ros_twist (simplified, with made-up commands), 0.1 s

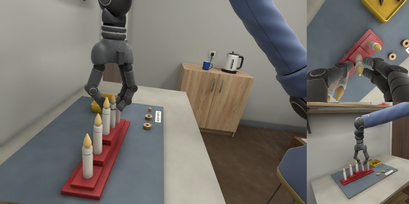R 828 -70 981, -1 0 -100, -82 -57 1, 21, tips 0 -22 176, 15 21 178, -15 21 178. Camera 738 411 1198, -5 -92 -38, -99 1 12

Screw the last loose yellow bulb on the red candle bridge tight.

twist: {linear: {x: -0.004, y: 0.002, z: 0.003}, angular: {x: 0.03, y: 0.00, z: 1.63}}
gripper: {position: 0.012}
thumb: {thumb_x: 0.000, thumb_y: 0.000, thumb_z: 0.000}
index: {index_x: 0.000, index_y: 0.000, index_z: 0.000}
middle: {middle_x: 0.000, middle_y: 0.000, middle_z: 0.000}
